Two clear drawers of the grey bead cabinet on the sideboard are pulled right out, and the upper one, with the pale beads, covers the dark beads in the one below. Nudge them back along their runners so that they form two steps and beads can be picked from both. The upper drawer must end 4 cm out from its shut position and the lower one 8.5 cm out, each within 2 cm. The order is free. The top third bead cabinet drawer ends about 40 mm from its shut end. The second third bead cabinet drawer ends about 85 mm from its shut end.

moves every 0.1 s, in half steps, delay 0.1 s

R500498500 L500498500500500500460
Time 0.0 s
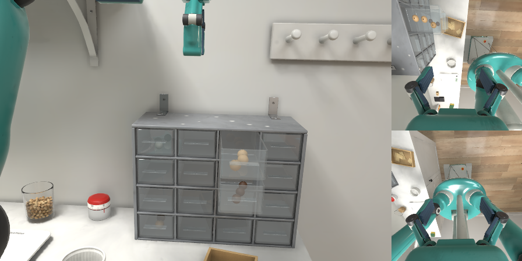C514 R490491279500600500494500400096e449471235 L502500375500600500494500400096e440473358

L508516498504500501460
L524544497513500499460
L537570496517500500460
L544584496518500498460
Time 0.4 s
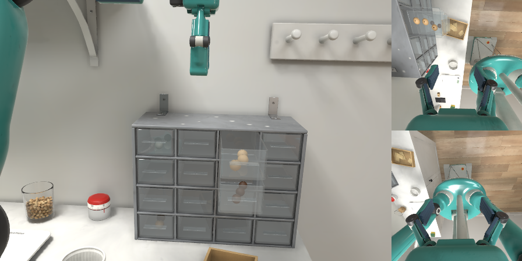C514 R490491279500600500494500400096e449471235 L505506374500600506494506400070e439473358

L547592495518500498460
L547592495518500498460
L546592500520500499466
L547592502520500499500
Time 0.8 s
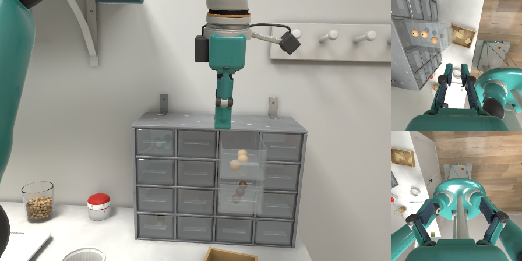C514 R490491279500600500494500400096e449471235 L516529374500598521494521403005e444474358

L546594507518500498500
L543594512519500496500
L534580518514500497500
L523560523
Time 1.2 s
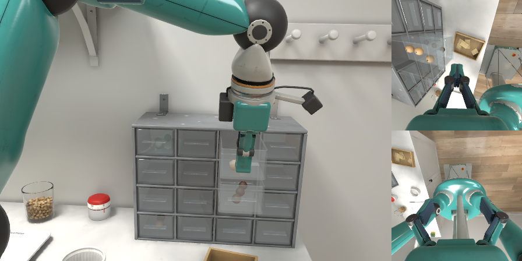C514 R491491279500600500494500400096e449471235 L525548376501594533494534406000e455476358

L513536521501500498500
L505514511
hold
hold
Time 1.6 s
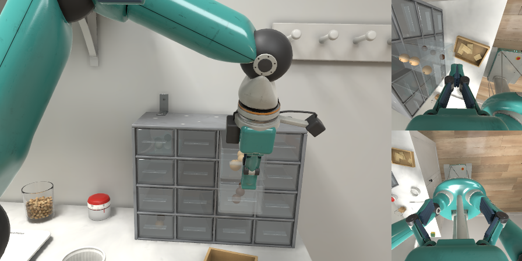C514 R490491279500600500494500400096e449471235 L527554378502594534494534406000e457477359

hold
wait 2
L498494499
hold
hold
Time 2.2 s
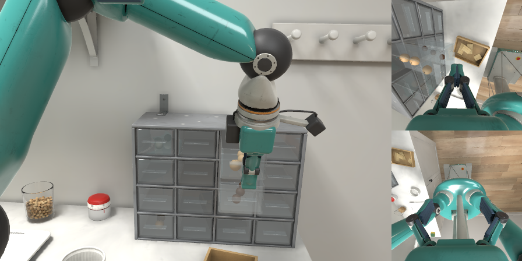C514 R490491279500600500494500400096e449471235 L527553378502594534494534406000e457477359

hold
L499496512
L500494524
L500496529
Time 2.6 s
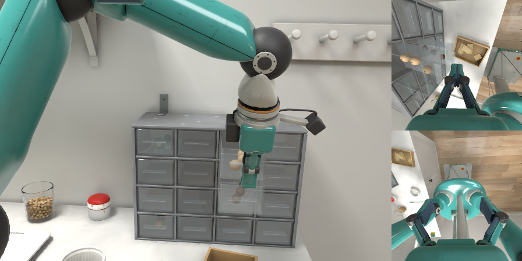C514 R490491279500600500494500400096e449471235 L527553379502594534494534406000e457477359

L500498529
L501498534
L501498542
L503498550
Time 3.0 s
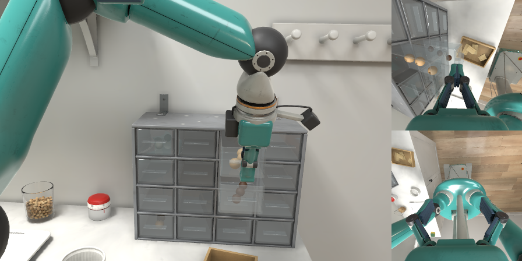C514 R490491279500600500494500400096e449471235 L527553386502594534494534406000e457478360

L502496554
L502496554
L501496549
L500498539
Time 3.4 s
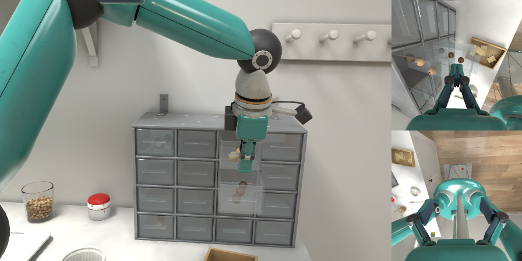C514 R490491279500600500494500400096e449471235 L528553397502594534494534406000e459480363

L500498529
L500498517
hold
hold
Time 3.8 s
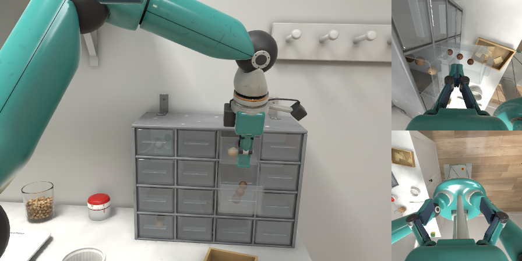C514 R490491279500600500494500400096e449471235 L529553403502594534494534406000e460481365

hold
L498496467
L496498435
L495502407
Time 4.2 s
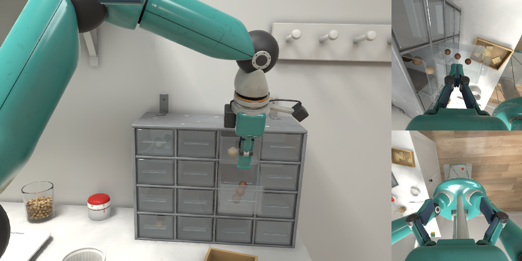C514 R491491280500600500494500400096e449471235 L528553399502594534494534406000e460480364

L494512397
L493538406
L494562426
L497574464
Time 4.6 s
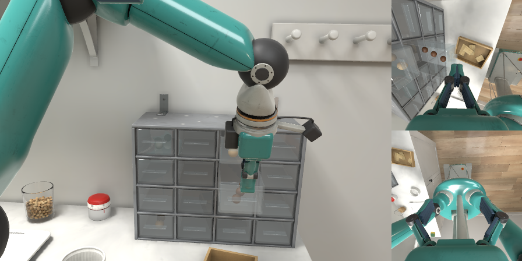C514 R490491279500600500494500400096e449471235 L527558379502594535494535406000e458478360

L499572502
L500546522
L501516527
L501498527
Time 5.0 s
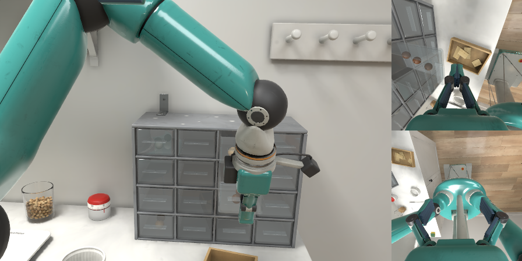C514 R491491280500600500494500400096e449471235 L527571379502594534494534406000e463480360

L500496529
L500498529
L500498529
L502496530
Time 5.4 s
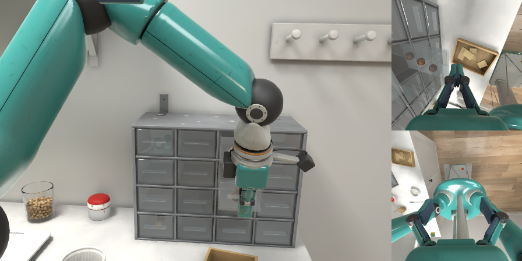C514 R490491279500600500494500400096e449471235 L527571385502594534494534406000e463481362

L502496530
L499498526
L499498519
L499498512
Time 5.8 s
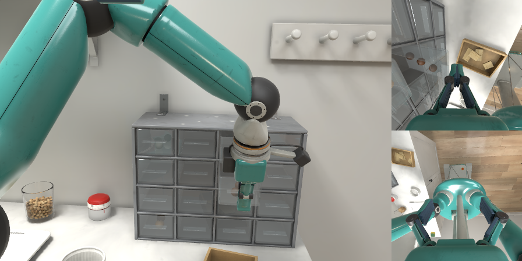C514 R490491279500600500494500400096e449471235 L528571391502594534494534406000e464482364

hold
hold
hold
L498490467
L497482436500500500540
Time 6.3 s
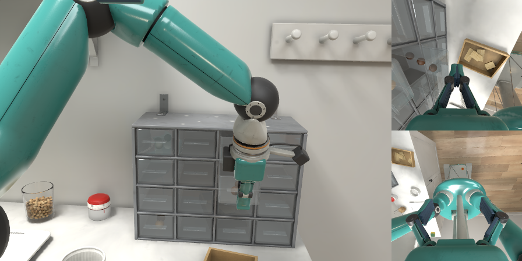C514 R490491279500600500494500400096e449471235 L528571392502594534494534406000e464482364

L495468415500500500540
L494456409500500500540
L494442412500500500540
L494430419500500500540
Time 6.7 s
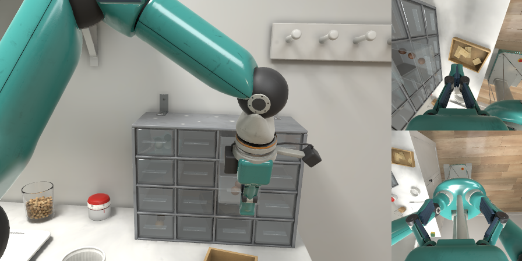C514 R490491279500600500494500400096e449471235 L527565376502594534494534406000e461479359

L495428436499500502540
L495436453499500502540
L498462474497500501540
L501486491498498499540
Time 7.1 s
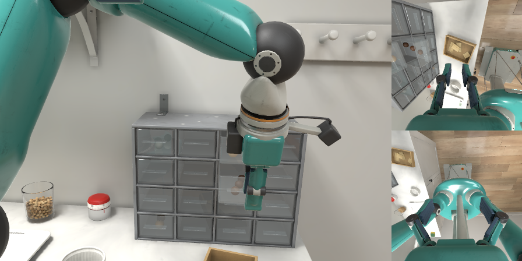C514 R490491279500600500494500400096e449471235 L526550361502594535494535406038e457475355

L500496500500498500540
L499498502500500500537
hold
hold
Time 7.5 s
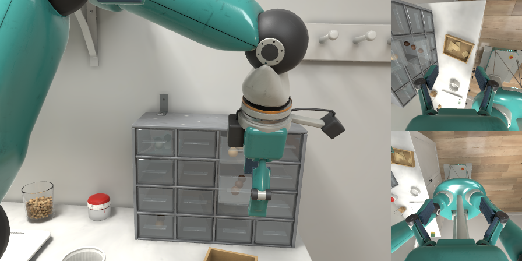C514 R490491279500600500494500400096e449471235 L526550361502594534494534406094e457475355

hold
hold
hold
hold
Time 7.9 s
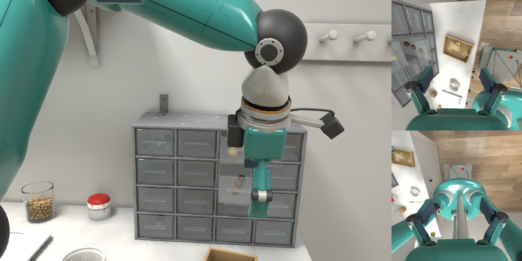C514 R490491279500600500494500400096e449471235 L526550361502594534494534406096e457475355

hold
hold
hold
hold
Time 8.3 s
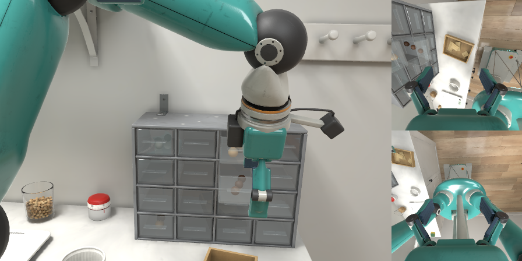C514 R490491279500600500494500400096e449471235 L526550361502594534494534406096e457475355

done
